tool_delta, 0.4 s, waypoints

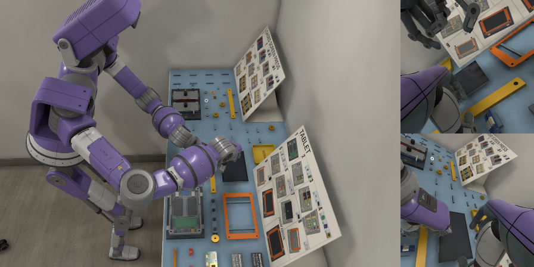R 104 989 763, 0 100 0, 49 0 87, 36, tips 15 11 112, 15 82 114, 6 43 74, -10 40 66. L 49 1090 812, 9 100 1, -100 9 -4, 13, tips 17 -27 107, 17 -67 108, 6 -43 75, -10 -40 66. Base. Camera 1112, 0 74 68, 100 0 0

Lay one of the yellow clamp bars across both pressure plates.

R500500500t500500500i499500499m500500500r500500499 L499503527498500500501t500499500i500501500m500500500r500500500 B500500500
